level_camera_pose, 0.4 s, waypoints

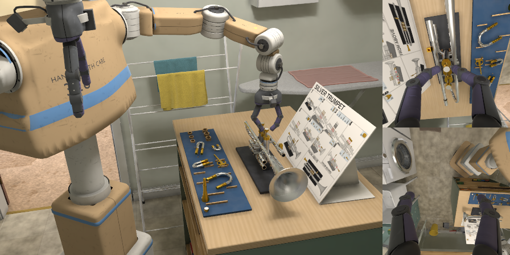R -199 215 596, 0 100 0, -17 0 99, 126, tips 0 -74 146, 0 74 147. L 234 596 1176, 0 100 0, -100 0 -7, 21, tips 0 19 146, 0 -19 147. Base. Camera 784, -3 44 90, 100 6 0
R450554399500600500483500599126t500500500i500500500 L558649544500600500400500493021t500500500i500500500 B500500500

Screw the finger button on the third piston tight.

L558650544499600500408499460010t500494500i500506500
